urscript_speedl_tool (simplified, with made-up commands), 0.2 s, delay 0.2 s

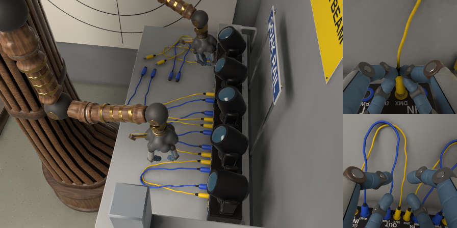R -11 1232 655, 9 100 0, 66 -6 75, 43, tips 0 -31 179, 32 0 179, 1 31 179, -31 0 179. L 213 1322 1262, 22 98 -4, -56 16 81, 11, tips 0 13 176, 13 -5 175, 4 -18 176, -14 6 173. Base. Camera 1391, 1 82 57, 100 -2 0

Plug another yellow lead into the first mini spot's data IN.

right: speedl(in_tool([0.000, 0.000, 0.000, 0.00, 0.00, 0.00]), a=5)
right: rq_move(199)
right: set_thumb([0.000, 0.000, 0.000])
right: set_index([0.000, 0.000, 0.000])
right: set_middle([0.000, 0.000, 0.000])
right: set_ring([0.000, 0.000, 0.000])
left: speedl(in_tool([-0.014, -0.015, -0.010, 0.06, -0.05, 0.01]), a=5)
left: rq_move(255)
left: set_thumb([0.000, 0.000, 0.000])
left: set_index([0.000, 0.000, 0.000])
left: set_middle([0.000, 0.000, 0.000])
left: set_ring([0.000, -0.002, 0.005])
set_base([0.000, 0.000, 0.00])
